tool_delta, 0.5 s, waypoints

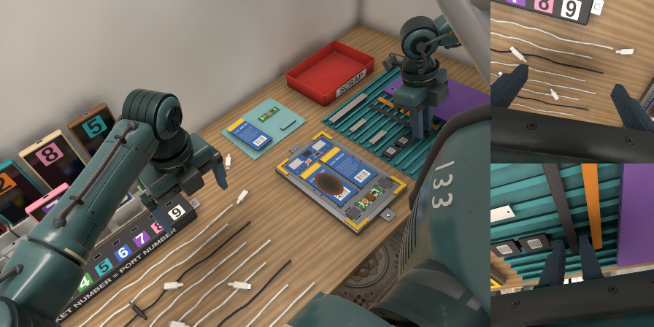R 281 635 582, 15 97 -19, 77 1 64, 19. L -175 526 368, 0 100 0, 77 0 64, 110. Base. Camera 655, -12 76 64, 99 16 0

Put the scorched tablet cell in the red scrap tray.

R498499490504504500501 L500500500 B500500500
